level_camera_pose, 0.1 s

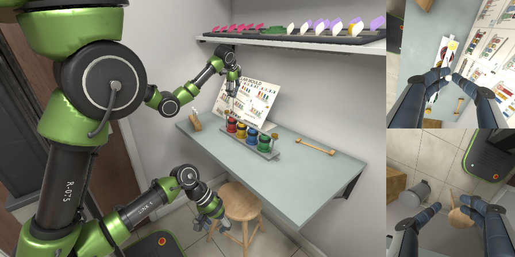R 26 624 370, 10 99 3, -87 8 48, 34, tips 0 -26 146, 12 25 146, -12 25 147. L 193 379 956, 7 100 4, 67 -7 74, 2, tips 0 10 145, 12 -9 146, -12 -10 146. Base. Camera 1484, -4 52 85, 100 8 0
R507656342510599503413508548034t500500500i500500500m500500500 L548595489507600504567493574002t500500500i500500500m500500500 B500500500

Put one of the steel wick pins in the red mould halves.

L548596489507600504568492573000t500493497i500505498m500507497
